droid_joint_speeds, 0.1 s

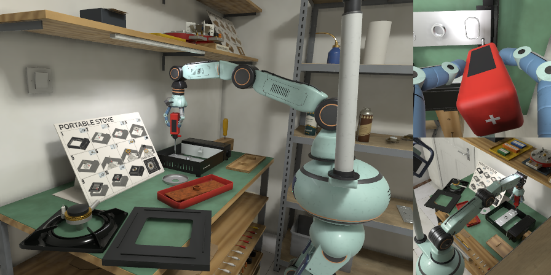R joints 2 61 30 0 82 30, 703 -24 196, 4 0 -100, 85 -52 4, 42, tips 0 -28 144, 35 9 146, -13 18 143. Torso joints 314. Base. Camera -71 1145 443, 45 -87 -22, -88 -46 4

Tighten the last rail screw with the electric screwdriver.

[-0.01, -0.05, 0.04, -0.04, 0.00, -0.50, 0.82, 0.000, 0.000, 0.000, -0.013, 0.003, -0.015, -0.004, -0.013, -0.008, 0.000, 0.000, 0.000, 0.00]
